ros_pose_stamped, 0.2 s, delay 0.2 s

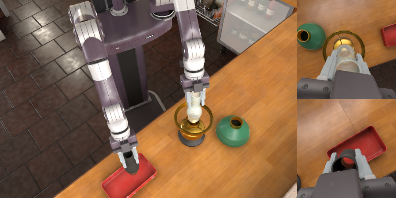R 657 -249 1065, 49 -5 -87, -9 -100 0, 40. L 597 62 1178, 33 -8 -94, -23 -97 0, 40. Base. Camera 1054 -275 2021, -54 18 -82, 41 91 -7
right_pose: {position: {x: 0.6566, y: -0.2490, z: 1.0652}, orientation: {x: 0.965, y: -0.045, z: 0.256, w: 0.014}}
right_gripper: {position: 0.0396}
left_pose: {position: {x: 0.5968, y: 0.0622, z: 1.1783}, orientation: {x: 0.978, y: -0.115, z: 0.172, w: 0.020}}
left_gripper: {position: 0.0405}
base: {forward: 0.0000, left: 0.0000, turn_left: 0.000}

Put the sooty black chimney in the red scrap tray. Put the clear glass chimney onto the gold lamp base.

right_pose: {position: {x: 0.6559, y: -0.2484, z: 1.0570}, orientation: {x: 0.966, y: -0.045, z: 0.256, w: 0.014}}
right_gripper: {position: 0.0301}
left_pose: {position: {x: 0.5966, y: 0.0624, z: 1.1785}, orientation: {x: 0.978, y: -0.114, z: 0.172, w: 0.020}}
left_gripper: {position: 0.0009}
base: {forward: 0.0000, left: -0.0001, turn_left: 0.000}
